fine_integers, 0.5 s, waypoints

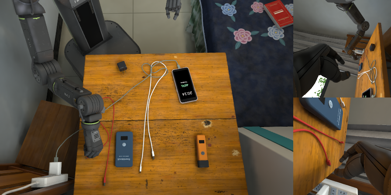R 610 -384 701, 1 -70 -71, 100 0 0, 11, tips 12 23 105, 13 55 105, 5 37 62, -8 34 55, -18 33 50. L 385 217 793, 55 -62 -56, 28 77 -58, 12, tips 13 -22 104, 13 -57 105, 5 -36 62, -8 -34 55, -18 -33 50. Base. Camera 813 -263 1551, -26 21 -94, 63 78 0
61031,-38442,70115,17607,17639,-7193,1068,1249,2283,10450,1251,5549,10548,543,3673,6225,-791,3404,5538,-1773,3250,5026,38550,21714,79313,887,23085,-8902,1228,1267,-2170,10424,1257,-5698,10521,549,-3619,6226,-810,-3389,5545,-1821,-3301,4968,0,0,0

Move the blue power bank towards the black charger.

60974,-38580,71265,17609,17601,-7252,995,1257,2226,10475,1243,5523,10545,534,3628,6185,-793,3416,5535,-1746,3281,4960,38557,21729,79310,888,23086,-8900,1234,1265,-2180,10424,1269,-5742,10524,539,-3670,6153,-860,-3414,5488,-1806,-3303,4977,0,1,1
